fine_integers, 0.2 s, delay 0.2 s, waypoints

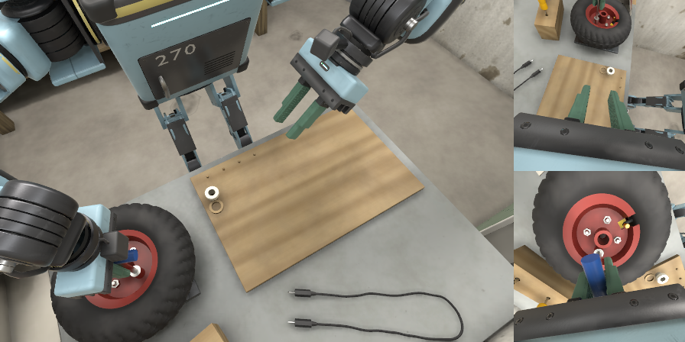R 473 -303 138, -1 2 -100, -94 35 1, 17. L 426 38 234, 0 -67 -74, -100 0 0, 30. Base. Camera 675 -144 620, -44 21 -87, 48 87 -3
47298,-30315,13806,-17955,25735,266,1701,42626,3809,23373,17929,-17867,6968,2986,0,0,0

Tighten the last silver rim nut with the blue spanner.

47287,-30316,13798,-18048,25688,249,5701,42636,3829,23468,17906,-17866,6951,3075,-56,-9,2
